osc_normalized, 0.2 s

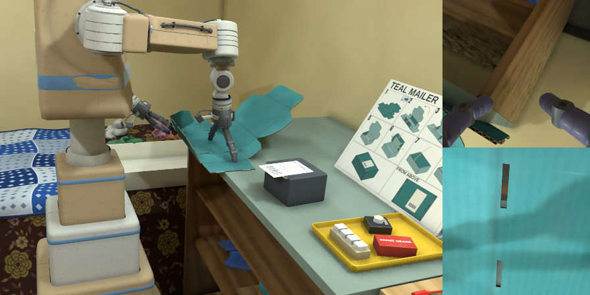R 403 -35 816, 6 1 -100, -2 100 0, 126, tips 0 -102 126, 0 103 128. L 321 315 786, 76 -35 -55, 3 86 -50, 44, tips 0 30 146, 0 -30 147. Base. Camera -111 -1331 1336, 35 87 -34, 94 -35 5

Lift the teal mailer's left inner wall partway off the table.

[0.000, 0.000, 0.000, 0.000, 0.000, 0.000, -1.00, 0.000, 0.000, 0.000, 0.000, 0.000, 0.000, 0.076, 0.002, 0.103, -0.038, 0.018, -0.005, 0.30, 0.000, 0.000, 0.000, 0.000, 0.000, 0.000, 0.000, 0.000, 0.000]
